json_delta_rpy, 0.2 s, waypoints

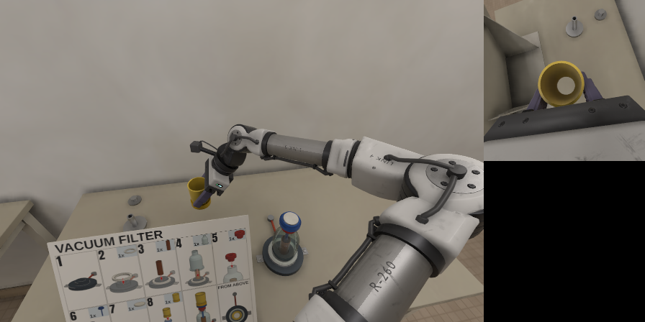R 685 40 210, 3 59 -81, 100 -5 0, 55. Base. Camera 255 -14 666, 77 -13 -62, -17 -99 0

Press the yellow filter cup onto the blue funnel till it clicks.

{"arm": {"position": {"x": -16.9, "y": -55.0, "z": 13.8}, "rotation": {"roll": 0.0, "pitch": 0.0, "yaw": -2.7}, "grip": 0.38}, "base": {"forward": -0.1, "left": -0.2, "turn_left": 0.0}}
